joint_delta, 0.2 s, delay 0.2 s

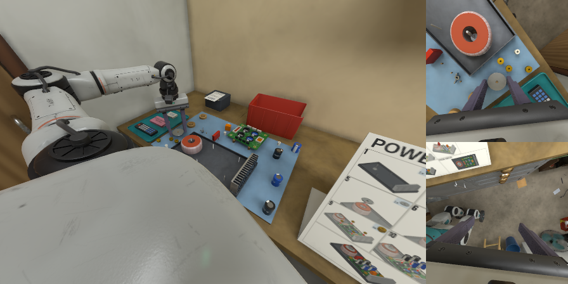R joints 30 117 -7 120 123 -99 23, 275 -416 216, 0 0 -100, 0 -100 0, 128. L joints 82 109 -84 99 -87 87 69, 261 611 30, 1 0 -100, -98 20 -1, 57. Torso joints 364. Base. Head 58 42. Camera 115 71 439, 40 63 -67, 84 -54 0

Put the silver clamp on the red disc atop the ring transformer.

R501500499500500500500500 L501501517500502518500487 B500500500 E499500
